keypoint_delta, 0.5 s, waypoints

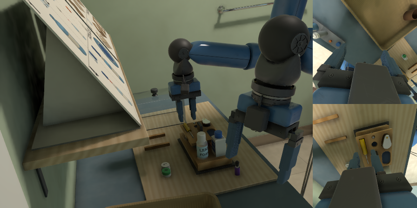R 44 485 951, 1 100 -1, 99 -1 16, 32. L 141 357 487, -20 98 -6, -69 -9 72, 94. Base. Camera 1412, -5 41 91, 99 12 0

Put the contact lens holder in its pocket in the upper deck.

R419537391481499505515500498 L500500500 B500500500
